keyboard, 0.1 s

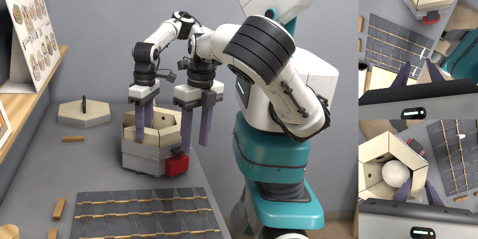R -81 485 989, 1 100 -1, -35 0 -94, 47. L 69 416 796, 0 100 0, 77 0 64, 53. Base. Camera 1493, 3 40 92, 100 -7 0

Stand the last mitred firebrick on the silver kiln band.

R> r14 w1 q1
